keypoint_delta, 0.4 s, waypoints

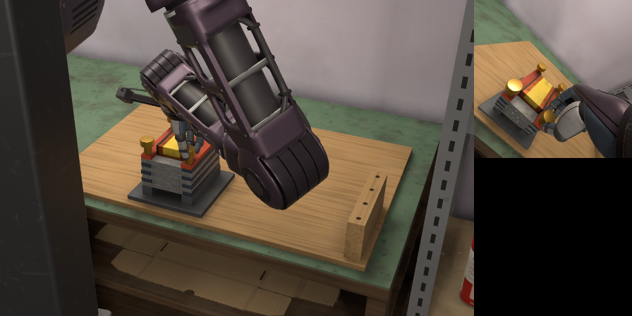R -74 569 985, 0 100 0, 35 0 94, 15, tips 12 24 104, 20 53 106, 4 50 104, -8 36 47, -18 35 43. Base. Camera 700, 1 51 86, 100 -1 0

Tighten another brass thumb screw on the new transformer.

R496496500497500493501501506t500495500i500505500m500504501r500500500l500500500 B500500500
